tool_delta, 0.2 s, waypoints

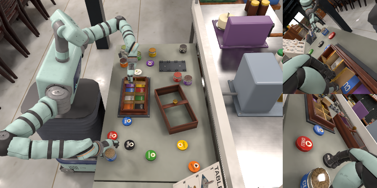R -207 1000 488, 0 100 0, 73 0 68, 67, tips 13 -1 105, 20 79 105, 5 79 105. L -113 1001 940, 0 99 -10, 3 10 99, 0, tips 12 -33 104, 20 -43 105, 5 -45 104. Base. Camera 1873, -4 77 64, 100 5 0

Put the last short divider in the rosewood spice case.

R500500500500500499501t500500500i500499500m500500500 L500500500498494495500t505468481i494518491m499513492 B500501501
